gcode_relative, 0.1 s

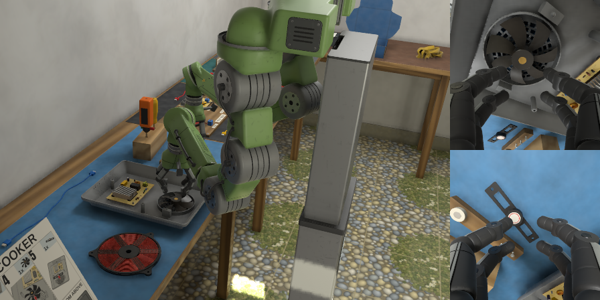R 425 -361 95, 1 0 -100, -71 70 0, 30, tips 18 -22 146, 18 23 147, -18 23 147, -18 -23 147. L 371 -85 70, 12 -15 -98, 88 48 3, 45, tips 18 31 147, 18 -31 147, -18 -30 147, -18 30 147. Base. Camera -193 1188 925, 27 -85 -46, -94 -33 6

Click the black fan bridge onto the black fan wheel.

T2 G91 G1 X0.0 Y-0.2 Z7.1 A0.0 B0.0 C0.0 S44.6
